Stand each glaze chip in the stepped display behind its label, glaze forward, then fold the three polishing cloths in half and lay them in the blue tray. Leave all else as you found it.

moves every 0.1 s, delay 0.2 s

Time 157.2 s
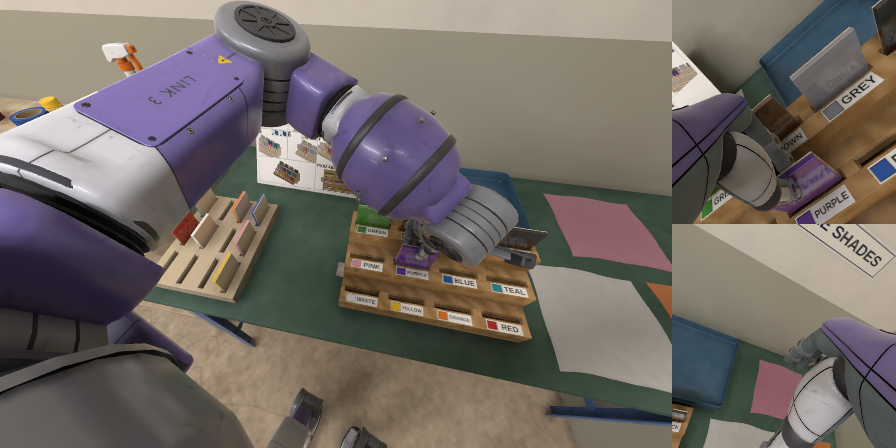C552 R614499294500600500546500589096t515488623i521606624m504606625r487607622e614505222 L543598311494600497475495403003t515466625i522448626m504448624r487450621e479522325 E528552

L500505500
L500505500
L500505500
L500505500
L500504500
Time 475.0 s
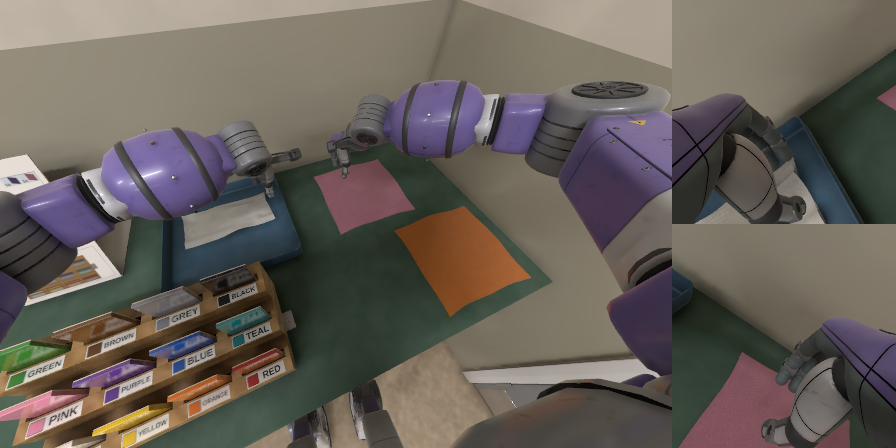C555 R505605375499600501463499593037t515521624i521573626m504573625r487573621e575538314 L458605356499600501537502407037t515480624i521427625m504427625r487427622e412549278 E485555

R538512511 L539511511e536506514
R537514511500501500500 L539513512e539507512
R537516511 L538516512e541507510
R537514512 L538515512
R537516512 L538516512
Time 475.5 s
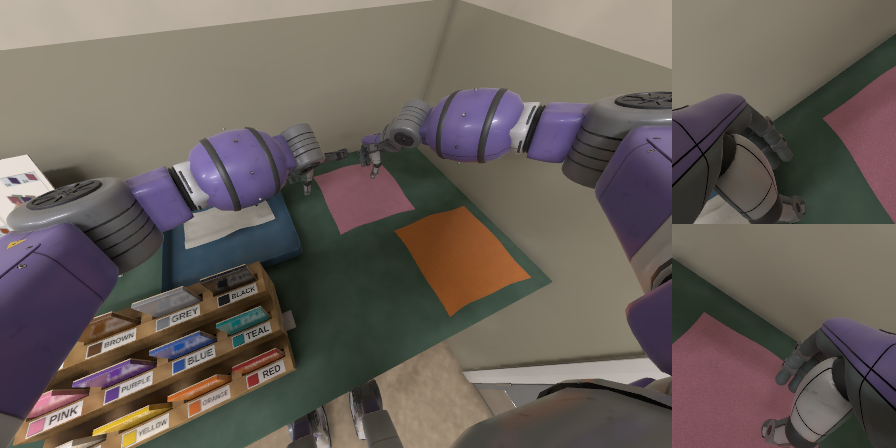C555 R526611381499600501463499593037t515521624i521573626m504573625r487573621e586539309 L480611363499600501537501407037t515480624i521427625m504427625r487427622e432552287 E485555

R532519510 L534518511
R525520508 L528520509
R514521504 L516522505
R505522502 L507523502
R500518500 L501519501
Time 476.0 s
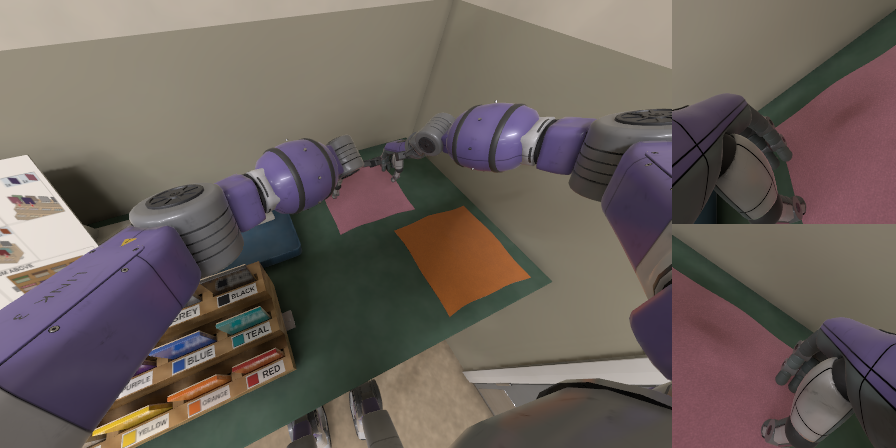C555 R543621387499600501463499593037t515521624i521573626m504573625r487573621e589542306 L498621368499600501537501407037t515480624i521427625m504427625r487427622e457555289 E485555

R499513500 L500513500
L500507500
R500502500
L499500500
R500500500
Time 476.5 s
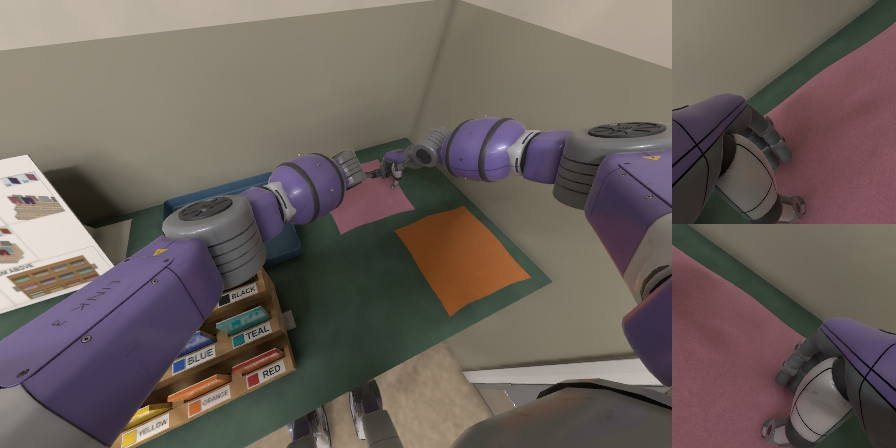C555 R543628387499600501463499593037t515521624i521573626m504573625r487573621e586546306 L499628369499600502537502407037t515480624i521427625m504427625r487427622e464559287 E485555

R500500500
R500501500 L500502500
R500503500 L500504500
R500505500 L500505500500501500500
R500505500 L500505500
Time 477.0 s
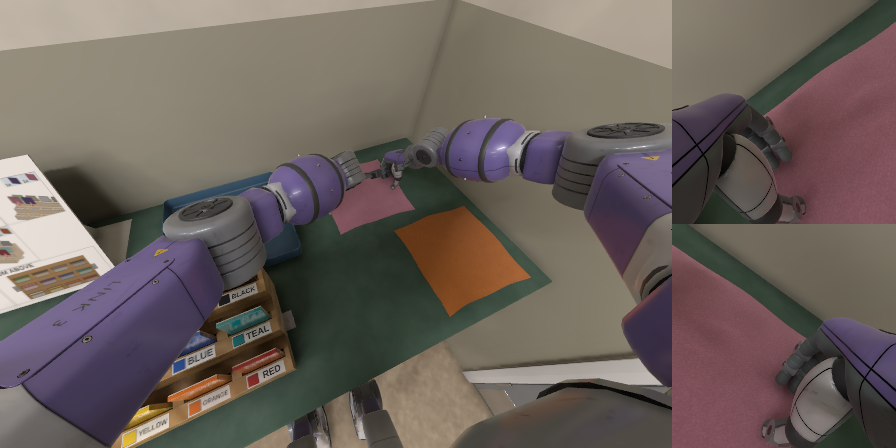C555 R543629387499600501463499593037t515521624i521573626m504573625r487573621e586546307 L498629369499600502537502407037t515480624i521427625m504427625r487427622e464559287 E485555

R500504500 L500504500
R500505500 L500505500
L500506500t501498500i500501500r500504500
Lt501493500i500504500m500501500r500505500
L500505500t501492500m500502500
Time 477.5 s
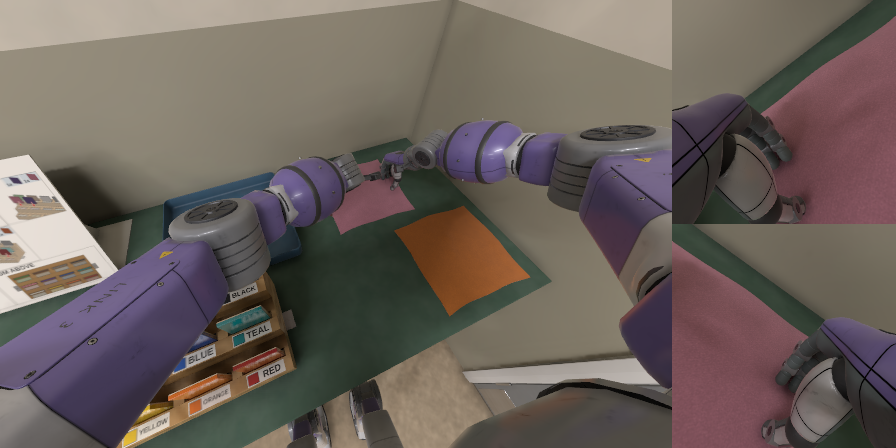C555 R543630387499600501463499593037t515521624i521573626m504573625r487573621e585547307 L498630369500600502536502407037t514479623i521427625m504427625r487427622e465560287 E485555

Lt501492499i500504499
R500505500 L499504501m500503499r500502500
Lt502495500i500501500m500502500r500502500
Lt501497500i500499500
Lt501498500
Li500499500r500501500
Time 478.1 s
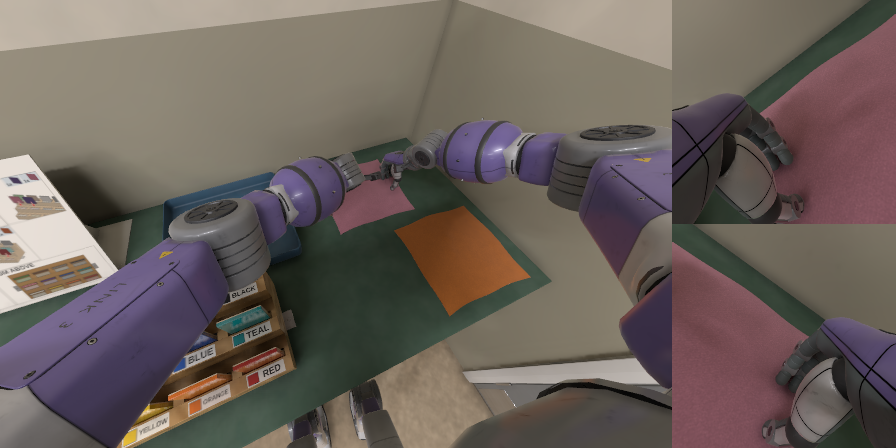C555 R543630387499600501464499593037t515521624i521573626m504573625r487573621e585547307 L499630369500600501536501407032t514478624i521432625m504429625r487433622e465560287 E485555

Ri500499499
Rt501500501 Lt501498500
hold
Ri500501500 Lt501499500i500499500
Ri500501501
R501506500499500500500 L499505500499499500500
R501505500
L499504501
Li500500501
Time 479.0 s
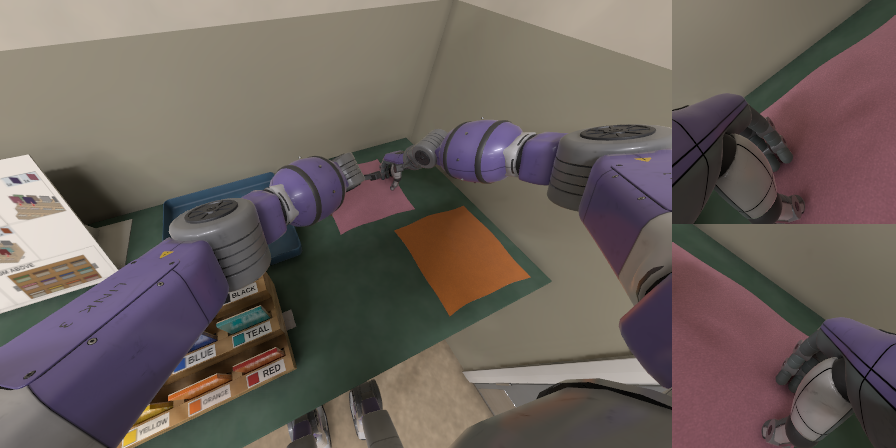C555 R543630387499600500463500593037t515521625i521573626m504573625r487573621e585547307 L499630369500600501537501407033t514478624i521430625m504430625r488434622e466559287 E485555

hold
L499505500
hold
R500506500 L499505500500500500500
Ri500500499
Rt502500499
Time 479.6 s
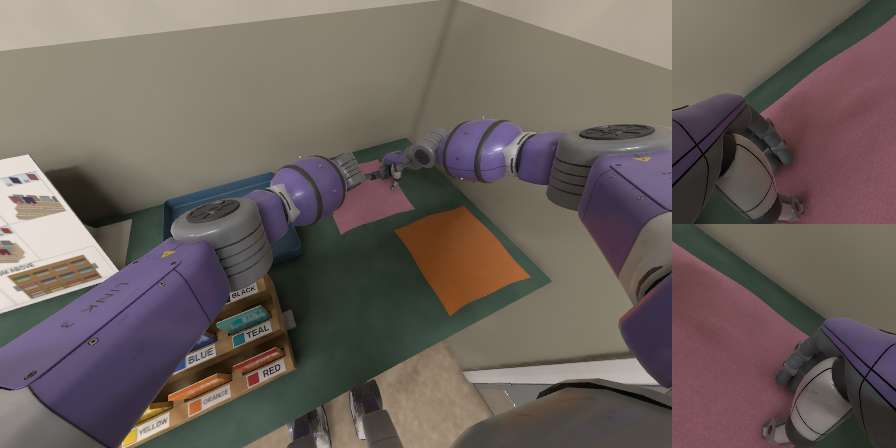C555 R543630387499600500463500593037t515521625i521573626m504573625r487573621e585547307 L499630369500600501537501407033t514479624i521431625m504430625r487434622e466559287 E485555

hold
hold
R501505500500500499500i500501500r500498500
Rt501506500i500499500m500499500r500496500 L499504500
R501505500499500500500t501511499i500496500m500498500
